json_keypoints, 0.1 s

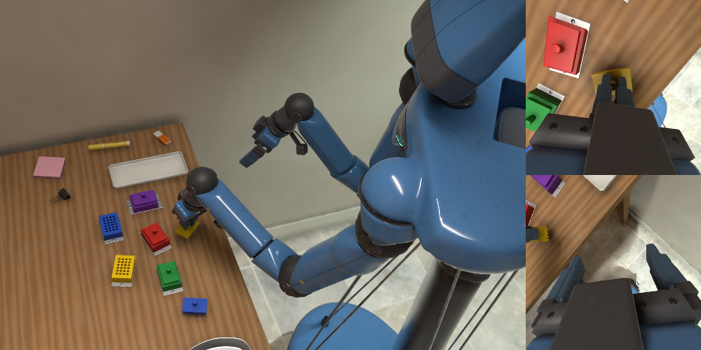R 469 -189 168, 50 0 -87, 0 -100 0, 94. L 568 26 53, 23 -13 -96, -49 -87 0, 10. Camera 119 1047 1497, 16 -65 -74, -94 -32 7
{"right": {"points": [408.7, -189.8, 272.4, 468.5, -132.3, 168.6, 468.7, -246.3, 168.2]}, "left": {"points": [540.3, 41.2, 168.8, 560.8, 12.9, 53.0, 575.6, 39.5, 53.1]}}

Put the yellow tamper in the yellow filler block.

{"right": {"points": [408.5, -189.8, 272.5, 468.3, -132.3, 168.7, 468.5, -246.3, 168.3]}, "left": {"points": [546.6, 50.1, 199.8, 570.6, 27.5, 84.0, 579.6, 45.8, 84.0]}}
